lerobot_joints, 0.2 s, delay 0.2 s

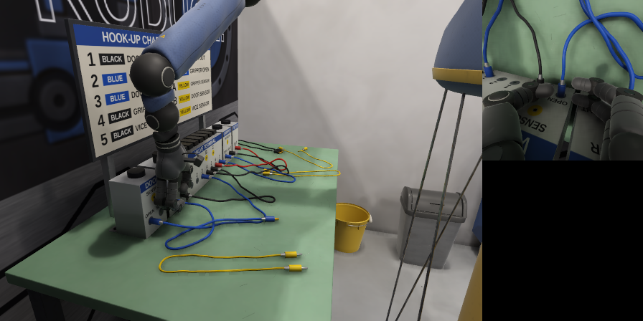R joints 86 15 -123 75 -72 -2 79, 820 -162 905, -4 -29 -96, 28 91 -29, 28, tips 0 -25 158, 15 24 160, -15 27 161. Torso joints 940. Base. Camera 673 595 1287, -3 -94 -33, -100 3 0
{"j1.pos": 85.8, "j2.pos": 14.6, "j3.pos": -122.6, "j4.pos": 74.7, "j5.pos": -72.5, "j6.pos": -1.5, "j7.pos": 79.1, "grip.pos": 19, "thumb_x.pos": 0.0, "thumb_y.pos": -25.5, "thumb_z.pos": 158.3, "index_x.pos": 15.2, "index_y.pos": 23.9, "index_z.pos": 160.0, "middle_x.pos": -15.2, "middle_y.pos": 26.8, "middle_z.pos": 160.8, "t1.pos": 939.8, "forward.pos": 0.0, "left.pos": 0.0, "turn_left.pos": 0.0}

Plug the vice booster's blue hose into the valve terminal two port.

{"j1.pos": 91.0, "j2.pos": 18.0, "j3.pos": -125.7, "j4.pos": 90.4, "j5.pos": -66.6, "j6.pos": -8.4, "j7.pos": 61.9, "grip.pos": 18, "thumb_x.pos": 0.0, "thumb_y.pos": -25.8, "thumb_z.pos": 158.3, "index_x.pos": 15.2, "index_y.pos": 23.8, "index_z.pos": 160.1, "middle_x.pos": -15.2, "middle_y.pos": 25.1, "middle_z.pos": 160.7, "t1.pos": 936.3, "forward.pos": 0.1, "left.pos": 0.0, "turn_left.pos": 0.0}
